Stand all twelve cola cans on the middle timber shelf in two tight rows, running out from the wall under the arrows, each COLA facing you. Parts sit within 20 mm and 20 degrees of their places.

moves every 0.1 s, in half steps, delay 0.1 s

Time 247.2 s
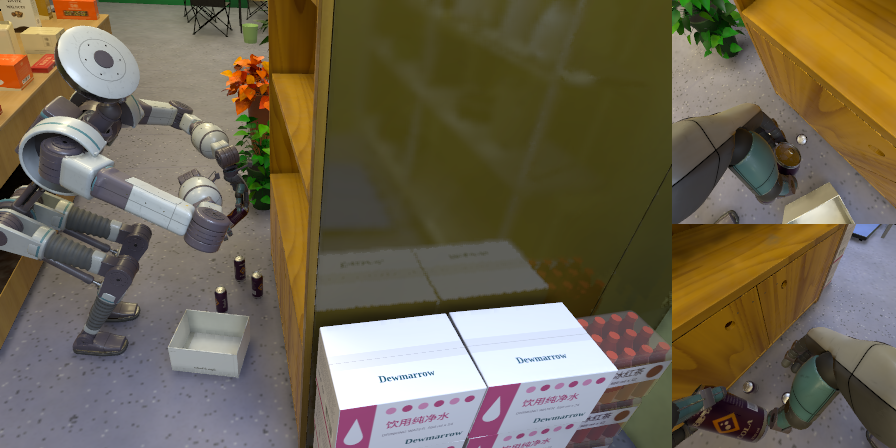C534 R400781657510584553552541425078t521509653i530607655m506608655e414708545 L414781688511578439488440421050t521477653i530407654m506406655e325712781

R519490475506508504500 L539452499505522478500
R525486468507510506500e495484452 L551436500504530471500
R523486469505510506500 L548438499502530472500
R521486470505510506500 L550434498502530471500
R519486471505512506500 L547432498502528471500e498472510
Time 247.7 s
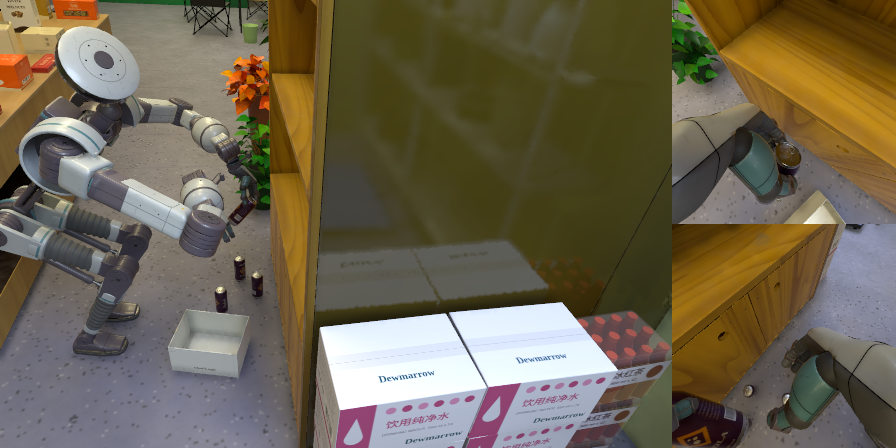C534 R405778651511582556545546424078t521509653i530607655m506608655e412706536 L424769687514578439461448424050t521477653i530407654m506406655e325709783

R519484469505512506500 L545428497502528471500e496468511
R519484469504512505500 L544422495500528471500
R517484470504510505500 L541418494496528473500
R517484470504512505500 L539410493493528472500
R517482470504512505500 L530404488493528475500
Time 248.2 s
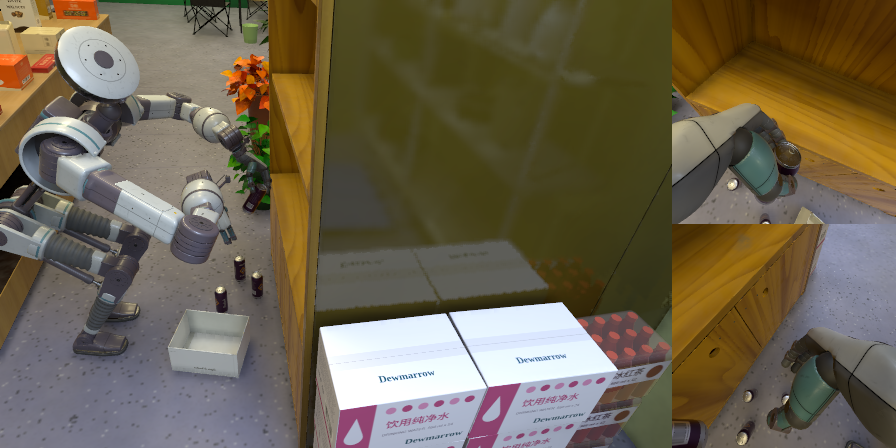C534 R410774642513580559534552422078t521509653i530607655m506608655e409703524 L437747685517573434429463440050t521477653i530407654m506406655e324701786

R517480470504512503500 L521396483491526476500e489462514
R517480470504512503500 L511390481489522481500
R514480469504512503500 L502388481486520484500
R514478469504512503500 L493388477482518491500
R513478472504512503500 L486388476481516493500
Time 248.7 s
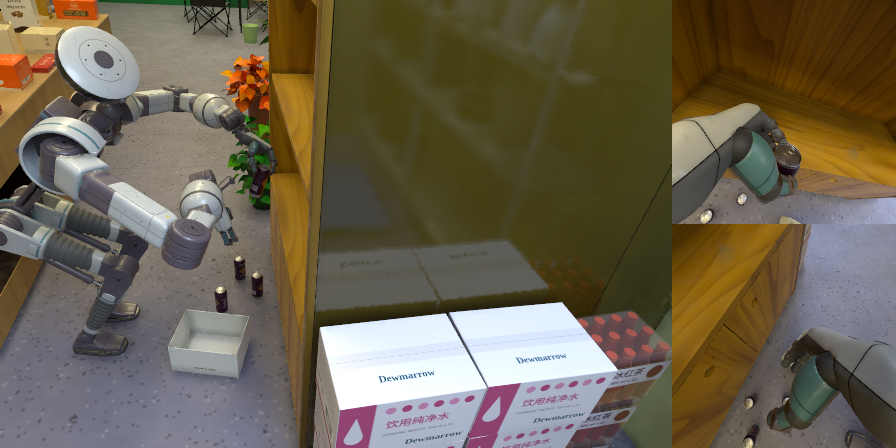C534 R414768635517578560524556421078t521509653i530607655m506608655e405700515 L439720680514564424414471459050t521477653i530407654m506406655e322693788

R512478470504512503500 L478388473481514498500
R512478470505510502500 L473390471482512500500e501470506
R512476470505510502500e486480467 L470390470483510501500e504472505
R511476473504512500500 L469392468483508501500e511478499
R511476473503512501500 L469392468482506504500e516482497
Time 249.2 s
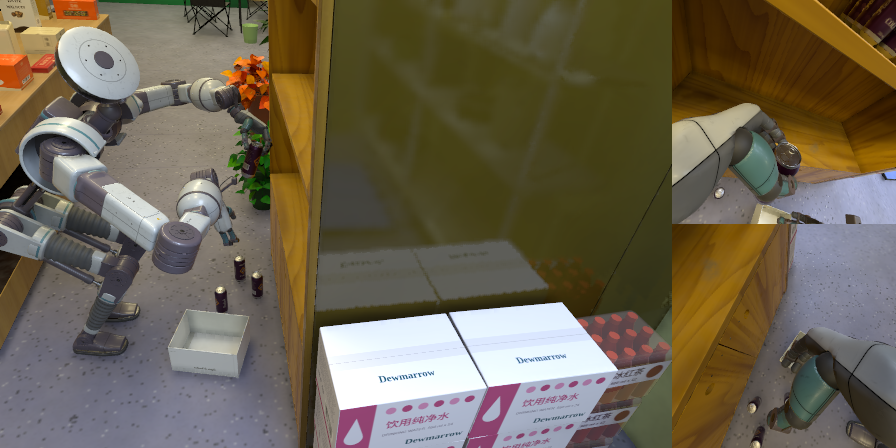C534 R417763628521576561516559421078t521509653i530607655m506608655e402698507 L433694673507553416410467471050t521477653i530407654m506406655e323688789

R511478471503510501500 L471392467483504506500e522484499
R512476470504510500500 L473392466485502505500
R511476471504510500500 L474392464488500503500t505470493
R511474471504510500500 L474390464490498502500
R510474473504510500500 L478388462490496502500
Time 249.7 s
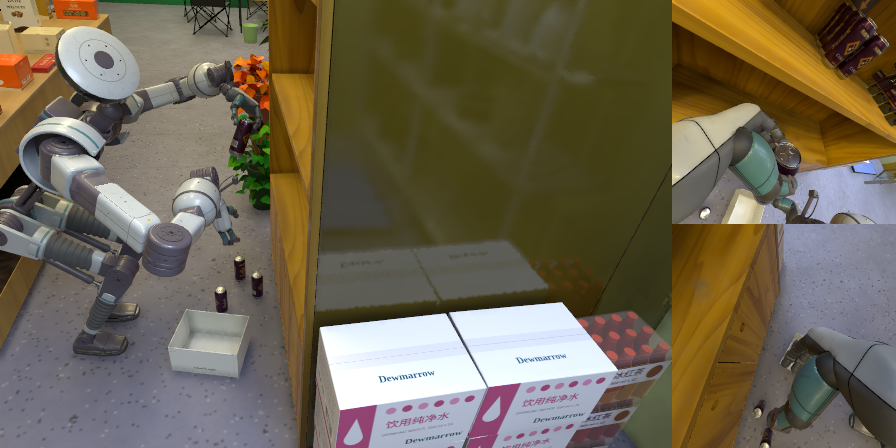C534 R420757621527574562508562422078t521509653i530607655m506608655e398694500 L425666664505542410411461477050t521477653i530407654m506406655e329684788

R511476473504510500500 L482388462493492499500e565470478
R511476473504510500500 L488388459495488498500e574460474
R511476471504510500500 L492390460499482498500e587448464
R509476472503510501500 L498394459503478496500e596440455
R511476471502510499500 L509398458506474495500e597426448
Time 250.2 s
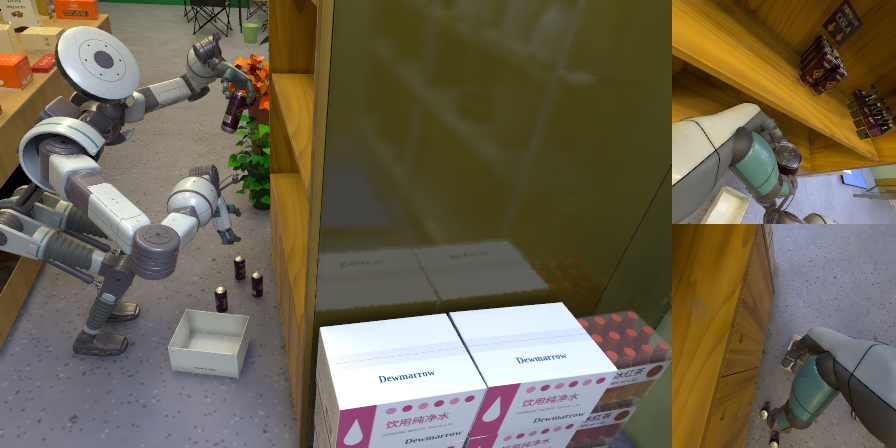C534 R423750613532572562501565424078t521509653i530607655m506608655e393690493 L422638654515539409414461469050t521477653i530407654m506406655e347676781

R511476471504508498500 L516408459510472493500
R511474471504508498500 L527418463512468492500
R511476471504510500500 L534430464516466492500
R511476473504510500500 L543444469518464491500
R511476473504510498500 L548456471520464491500
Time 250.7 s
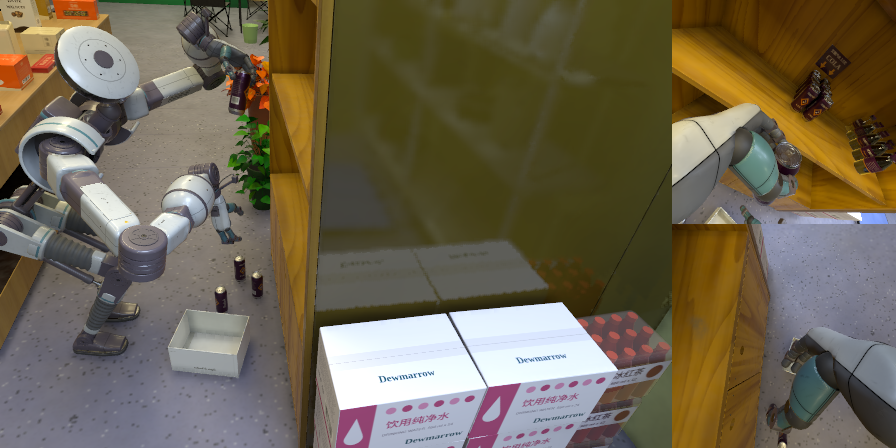C534 R426743605538569561495568427078t521509653i530607655m506608655e387686485 L430616644543547423425472440050t522477653i530407654m506406655e374650762

R511476471502510499500 L554470474520464491500
R511478471502510499500 L559478479520464491500e543430431
R512478470502510499500 L565490483521464492500e536438436
R511480471499510498500 L568498485521466492500e535450437
R512480470499510498500 L575504489519470493500e533466443
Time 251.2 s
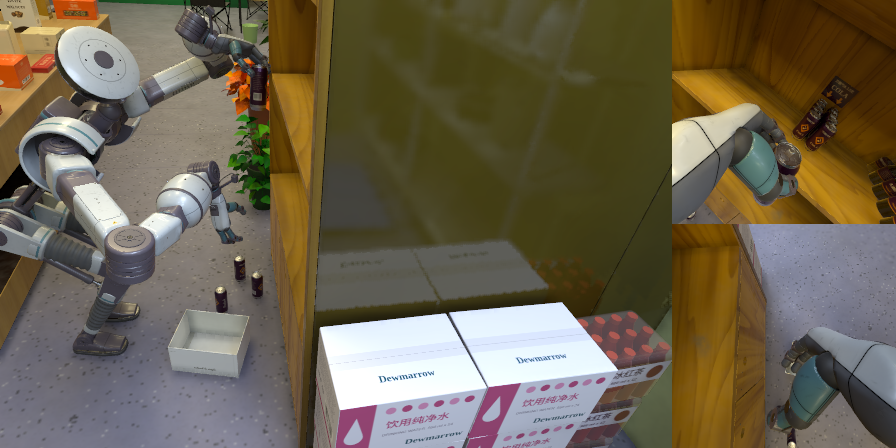C534 R429738598544568558489569428078t521509653i530607655m506608655e382683480 L445611640567554449445490417050t522477653i530407654m506406655e385633745

R511484468499510498500 L581508497514474493500e526478452
R511484468497510499500 L584510505511480495500e521492466
R509486472497510499500 L581508508507486497500e517498474
R509488476497510499500 L571506511e511504486
R507492481497508499500 L559504512502496499500
